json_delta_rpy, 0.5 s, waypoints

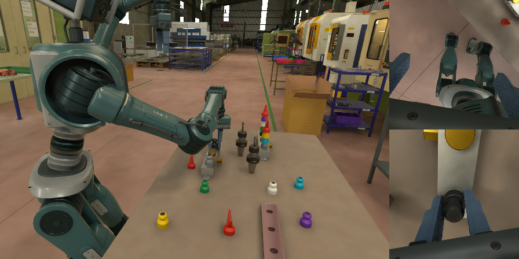R 493 28 51, 0 -1 -100, -98 22 0, 26. L 314 160 416, 0 0 -100, 0 -100 0, 110. Base. Camera 108 -860 457, 30 89 -34, 95 -31 2

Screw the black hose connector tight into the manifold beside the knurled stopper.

{"right": {"position": {"x": 0.9, "y": -0.3, "z": 0.0}, "rotation": {"roll": 0.0, "pitch": 0.0, "yaw": 22.0}, "grip": 0.38}, "left": {"position": {"x": 0.1, "y": -0.3, "z": 0.1}}}
